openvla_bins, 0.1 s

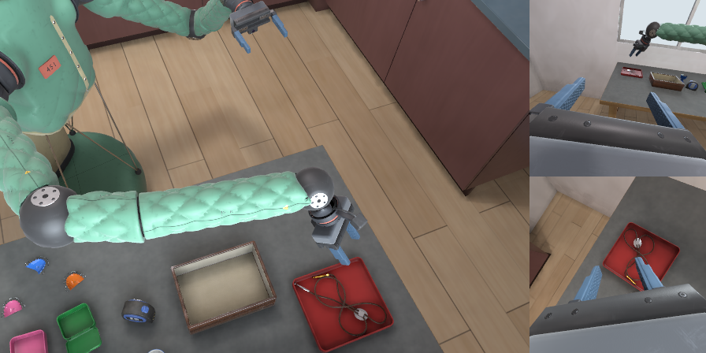R 193 162 1075, 46 66 59, -42 75 -51, 60. L 3 -391 1351, 48 79 -38, -88 44 -20, 110. Camera 1164, 7 -54 -84

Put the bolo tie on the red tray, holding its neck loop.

128 128 128 128 128 128 139 128 128 128 128 128 128 255
